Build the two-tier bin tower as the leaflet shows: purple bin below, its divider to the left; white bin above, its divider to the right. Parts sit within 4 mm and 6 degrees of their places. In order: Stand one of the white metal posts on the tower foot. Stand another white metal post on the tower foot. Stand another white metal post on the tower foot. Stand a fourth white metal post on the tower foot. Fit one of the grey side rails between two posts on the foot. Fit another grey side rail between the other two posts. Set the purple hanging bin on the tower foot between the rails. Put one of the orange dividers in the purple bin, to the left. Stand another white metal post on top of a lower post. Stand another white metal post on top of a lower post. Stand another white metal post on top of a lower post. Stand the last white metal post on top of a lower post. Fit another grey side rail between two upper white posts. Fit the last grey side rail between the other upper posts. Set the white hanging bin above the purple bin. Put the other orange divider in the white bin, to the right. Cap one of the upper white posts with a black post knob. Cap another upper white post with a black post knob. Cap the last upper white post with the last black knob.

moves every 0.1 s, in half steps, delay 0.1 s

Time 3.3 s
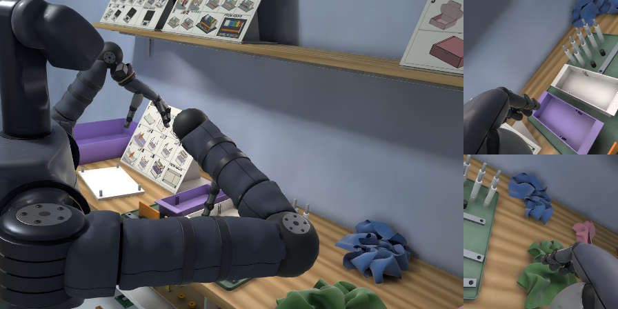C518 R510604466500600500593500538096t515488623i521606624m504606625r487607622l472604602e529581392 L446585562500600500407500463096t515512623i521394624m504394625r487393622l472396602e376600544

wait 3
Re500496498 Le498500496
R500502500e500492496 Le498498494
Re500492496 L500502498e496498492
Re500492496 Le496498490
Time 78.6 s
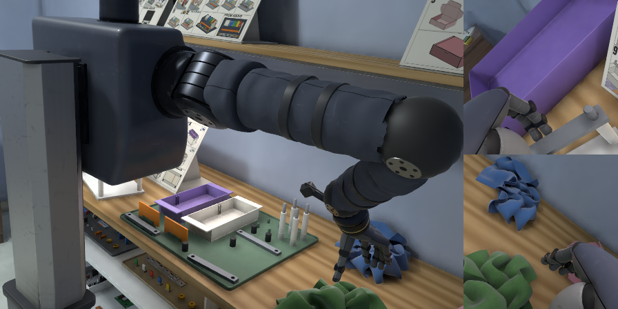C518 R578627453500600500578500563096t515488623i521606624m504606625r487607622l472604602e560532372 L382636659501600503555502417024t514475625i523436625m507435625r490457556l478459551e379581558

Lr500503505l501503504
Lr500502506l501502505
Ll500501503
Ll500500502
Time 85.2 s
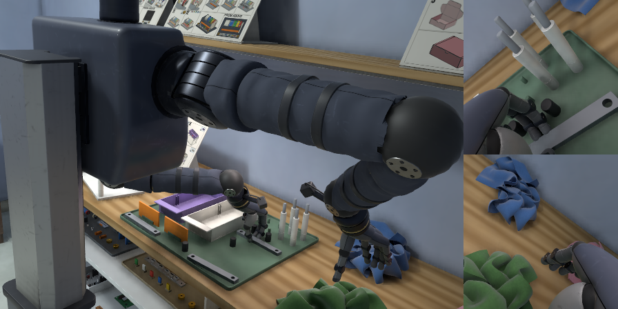C518 R578627453500600500578500563096t515488623i521606624m504606625r487607622l472604602e560532372 L531660540500600500431500428016t515467623i523437625m506436624r490460562l479460556e432609523

Lt501487496r500500497l500500498
L500496500
L498474500500498500500r500499498l500499498
L496446502500494500500
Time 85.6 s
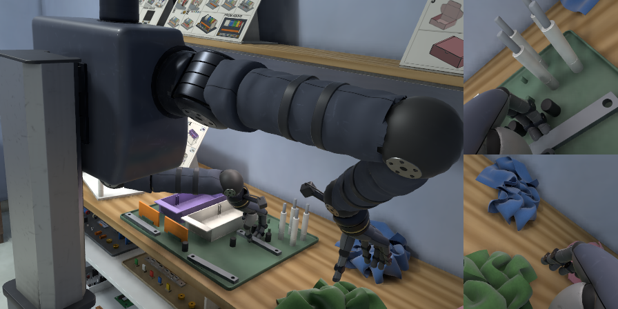C518 R579627453500600500578500563096t515488623i521606624m504606625r487607622l472604602e560532372 L531659540500600500431500428016t515467623i523437625m506437624r490460559l479460553e432609523

L480426510500486500500e492498512
L458422522500476500500m499507498r499499499l500499499
L432442537500472500500
L414466545500472500500
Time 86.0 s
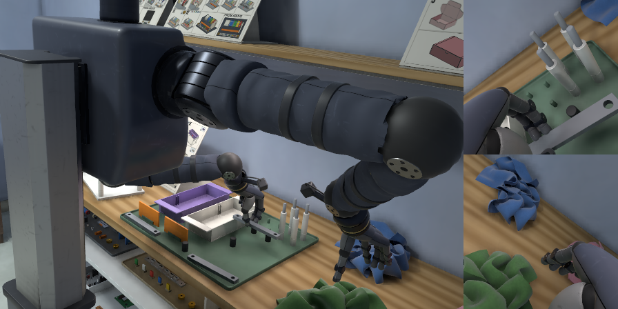C518 R579627453500600500578500563096t515488623i521606624m504606625r487607622l472604602e560532372 L525644543501600500441501420016t515467623i523437625m506437624r490459557l478459552e427609525

L406480549500472502500m500506498r500499499e436502521
L406484549500472502500e434498525
L406484551500472500500e434498517
L406484551500472500500e436498509
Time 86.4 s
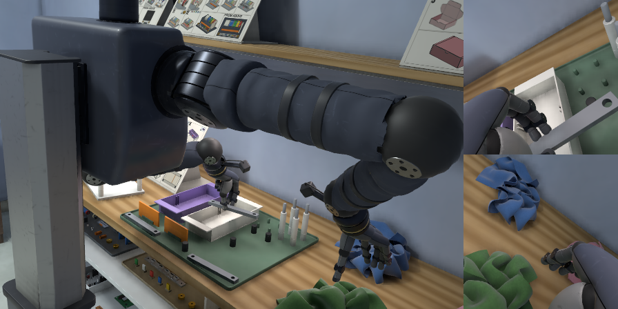C518 R578627453500600500578500563096t515488623i521606624m504606625r487607622l472604602e560532372 L504640553500600500459500409016t515467623i523437625m506437625r490458556l478458551e413610529

L408484549500472502500e438496507
L408484549500472502500e440492505
L406484549500472500500e440490505
L406486549500472500500e440488503
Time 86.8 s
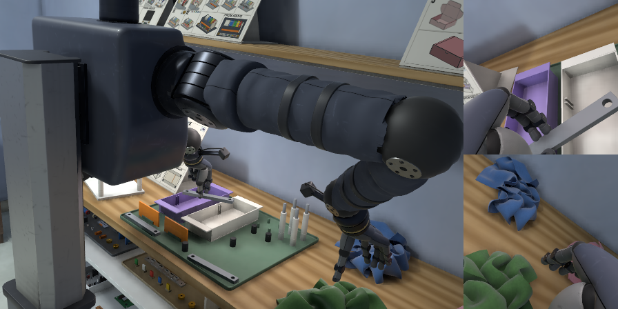C518 R579627453500600500578500563096t515488623i521606624m504606625r487607622l472604602e560532372 L484636564500600500479500402016t515467623i523437625m506437625r490458556l478458551e399608530

L406486549500472502500e444486503
L408484549500472502500e446484503
L408484549500472500500e446482503
L408484549500472500500e446480501
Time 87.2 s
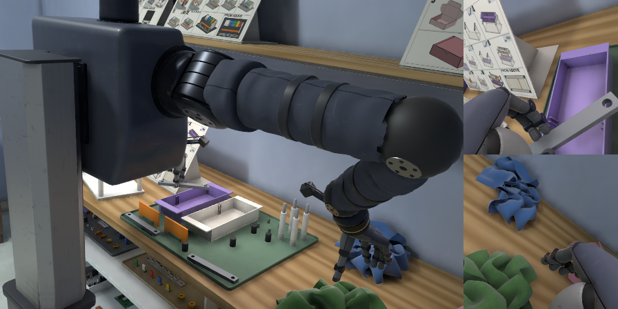C518 R578627453500600500578500563096t515488623i521606624m504606625r487607622l472604602e560532372 L464633575500600500500500400016t515467623i523437625m506437625r490458556l478458551e386605530

L406484549500472502500e450480500
L406484549500472502500e452480498
L408484549500472500500e454478498
L408484549500472500500
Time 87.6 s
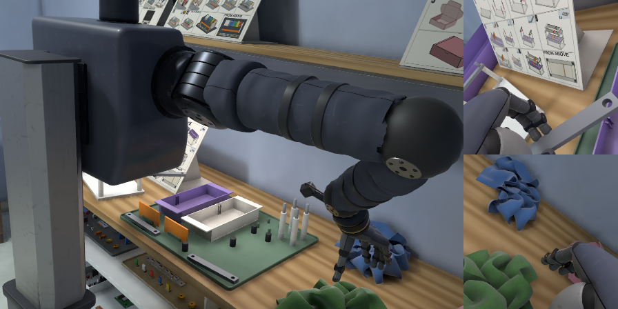C518 R578627453500600500578500563096t515488623i521606624m504606625r487607622l472604602e560532372 L444629585500600500521500402016t515467623i523437625m506437625r490458556l478458551e375600530

L408484549500472502500e456470504
L408484549500472502500e456468508
L408484549500472502500e462474502
L412486545500474500500e472482498
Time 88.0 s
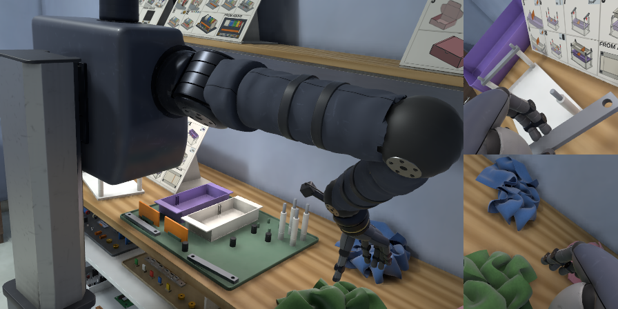C518 R578627453500600500578500563096t515488623i521606624m504606625r487607622l472604602e560532372 L424626596500600500541500409016t515467623i523437625m506437625r490458556l478458551e366594530

L434498535502480500500e482490494
L458512520502486502500e492496494
L480512510500492502500
hold
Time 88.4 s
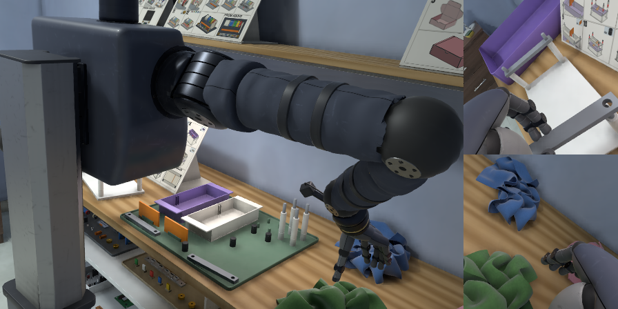C518 R578627453500600500578500563096t515488623i521606624m504606625r487607622l472604602e560532372 L411626603500600500553500415016t515467623i523437625m506437625r490458556l478458551e364593529

L500500500
hold
hold
L500502500502500500500
L502504498504500500500
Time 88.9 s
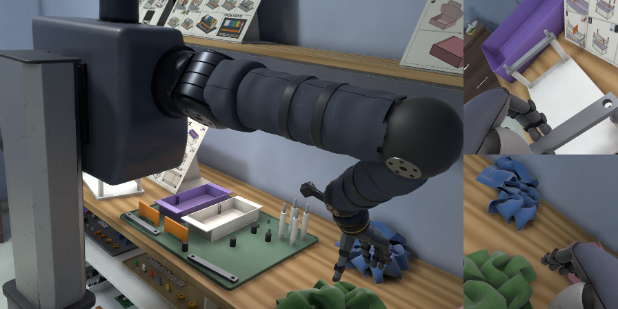C518 R578627453500600500578500563096t515488623i521606624m504606625r487607622l472604602e560532372 L411626603500600500553500415016t515467623i523437625m506437625r490458556l478458551e364593529

L502504498504500500500
L502504498504500500500
hold
hold
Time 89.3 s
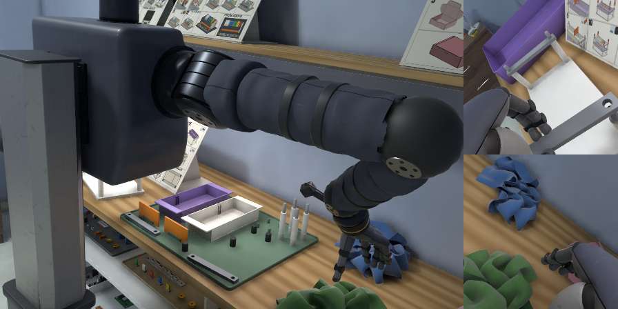C518 R578627453500600500578500563096t515488623i521606624m504606625r487607622l472604602e560532372 L411627603500600503553502416016t515467623i523437625m506437625r490458556l478458551e363593528

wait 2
L500502500
L500504498502500500500
hold
L500504500
